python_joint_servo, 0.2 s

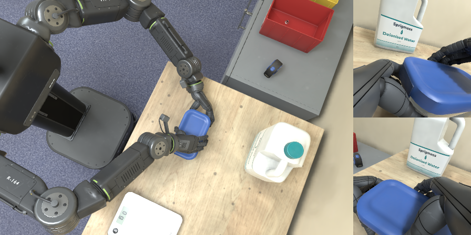R joints 99 9 -117 83 -120 33 -78, 586 114 73, -5 46 -88, 99 12 0, 81, tips 12 -14 101, 18 94 101, 3 93 103, -10 91 101, -24 92 83. L joints 39 51 -52 89 102 -24 26, 590 163 32, 4 -87 -49, -100 -5 0, 73, tips 12 8 104, 18 -79 105, 4 -77 106, -10 -72 102, -22 -72 92. Torso joints 742. Camera 594 -37 1042, -8 18 -98, 91 42 1
right.servo_j([1.724, 0.161, -2.037, 1.455, -2.103, 0.573, -1.359])
right.gripper.move(0.081)
right.move_thumb(0.012, -0.014, 0.101)
right.move_index(0.018, 0.094, 0.101)
right.move_middle(0.003, 0.093, 0.103)
right.move_ring(-0.010, 0.091, 0.101)
right.move_little(-0.024, 0.092, 0.083)
left.servo_j([0.688, 0.893, -0.910, 1.558, 1.778, -0.423, 0.450])
left.gripper.move(0.073)
left.move_thumb(0.012, 0.008, 0.104)
left.move_index(0.018, -0.079, 0.105)
left.move_middle(0.004, -0.077, 0.106)
left.move_ring(-0.010, -0.072, 0.102)
left.move_little(-0.022, -0.072, 0.092)
torso.move(0.742)

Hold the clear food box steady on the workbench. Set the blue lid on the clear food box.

right.servo_j([1.709, 0.156, -2.032, 1.480, -2.238, 0.613, -1.277])
right.gripper.move(0.080)
right.move_thumb(0.012, -0.002, 0.104)
right.move_index(0.018, 0.084, 0.104)
right.move_middle(0.004, 0.090, 0.103)
right.move_ring(-0.010, 0.088, 0.102)
right.move_little(-0.024, 0.092, 0.084)
left.servo_j([0.687, 0.892, -0.910, 1.558, 1.780, -0.423, 0.449])
left.gripper.move(0.058)
left.move_thumb(0.012, -0.010, 0.107)
left.move_index(0.017, -0.065, 0.106)
left.move_middle(0.003, -0.072, 0.105)
left.move_little(-0.023, -0.074, 0.092)
